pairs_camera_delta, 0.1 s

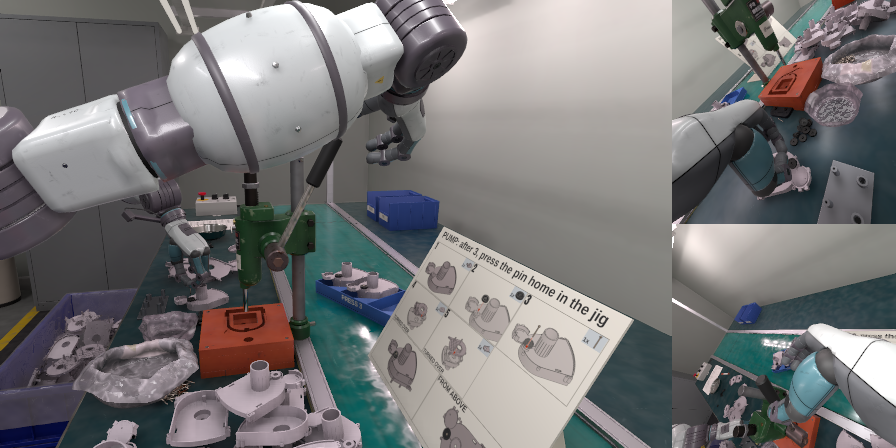R 30 -137 700, -64 26 72, 76 23 60, 72, tips 21 11 153, 30 104 155, 6 104 154. L -364 158 1103, 0 98 20, -88 -10 47, 0, tips 24 -48 133, 28 -65 135, 9 -55 81. Base. Camera 1231, 1 -97 -23

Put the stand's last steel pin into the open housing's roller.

R: position x=+1 y=+0 z=+0 rotation rx=+0.0 ry=+0.0 rz=+0.1 grip=-1 thumb thumb_x=+0 thumb_y=-1 thumb_z=+0 index index_x=+0 index_y=+0 index_z=+0 middle middle_x=+0 middle_y=+0 middle_z=+0 | L: position x=+0 y=+8 z=+2 rotation rx=+0.2 ry=-0.1 rz=+0.6 thumb thumb_x=+0 thumb_y=-2 thumb_z=-1 index index_x=+1 index_y=+3 index_z=-2 middle middle_x=+0 middle_y=+0 middle_z=-1 | base forward=+0 left=+0 turn_left=+0.0
